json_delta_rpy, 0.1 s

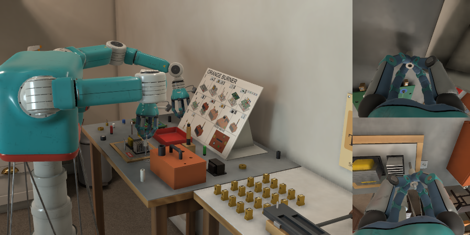R 360 44 82, -9 -16 -98, -45 -87 18, 8, tips 0 -4 121, 8 0 122, 0 17 123, -9 0 122. L 562 414 41, 12 -22 -97, 94 -28 18, 8, tips 0 7 122, 10 0 122, 0 -14 123, -10 0 122. Base. Camera 238 -1510 638, 14 94 -30, 99 -15 0

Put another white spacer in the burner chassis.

{"right": {"position": {"x": -0.1, "y": 0.0, "z": -9.2}, "grip": 0.00}, "left": {"grip": 0.00, "thumb": {"thumb_x": 0.0, "thumb_y": 1.1, "thumb_z": 0.3}, "index": {"index_x": 0.2, "index_y": -1.0, "index_z": 0.6}, "ring": {"ring_x": -0.2, "ring_y": -1.0, "ring_z": -0.2}}}
